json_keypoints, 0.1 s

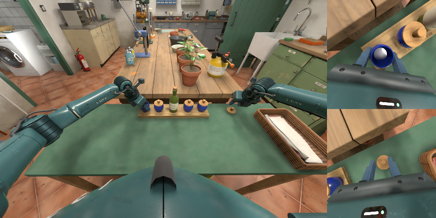R 586 -422 870, 49 -10 -87, -20 -98 1, 36. L 583 111 851, 29 -31 -90, -72 -70 1, 58. Base. Head 0 45. Camera 111 0 1299, 71 0 -71, 0 -100 0
{"right": {"points": [528.1, -409.9, 973.7, 591.9, -394.9, 869.4, 581.0, -449.5, 869.7]}, "left": {"points": [547.3, 148.1, 959.5, 554.7, 83.7, 851.3, 610.3, 137.9, 850.7]}, "base": [0.0, 0.0, 0.000], "head": [0.000, 0.785]}

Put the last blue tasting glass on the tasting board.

{"right": {"points": [528.1, -409.9, 973.7, 591.9, -394.9, 869.4, 580.9, -449.5, 869.7]}, "left": {"points": [547.3, 148.2, 955.5, 555.8, 84.7, 847.3, 609.2, 136.8, 846.7]}, "base": [0.0, -0.2, 0.000], "head": [0.002, 0.783]}
